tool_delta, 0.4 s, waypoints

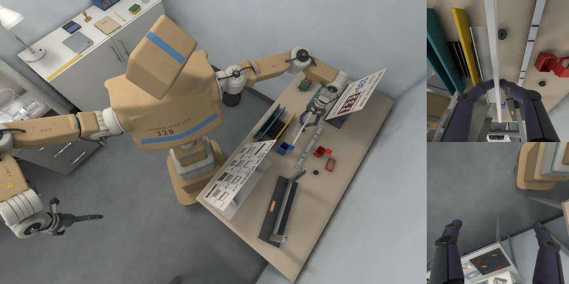R -561 811 28, 0 100 0, 93 0 36, 126, tips 0 -74 146, 0 74 147. L 461 1004 550, -21 95 -24, 81 2 -59, 2, tips 0 8 145, 0 -10 146. Base. Camera 1149, -5 91 41, 100 5 0

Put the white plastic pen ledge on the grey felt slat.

R500500500500500500500 L351528503504501494498t500469480i500544466
